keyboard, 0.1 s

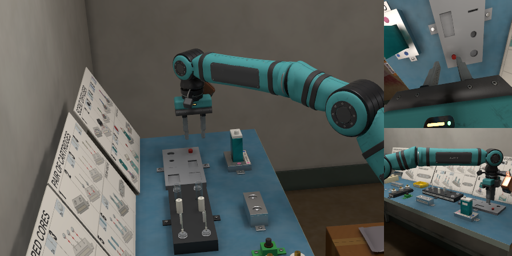R -35 741 1832, 0 100 1, -100 0 -8, 40. Camera 818, -2 37 93, 100 6 0

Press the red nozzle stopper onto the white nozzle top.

> a3 f5 w1
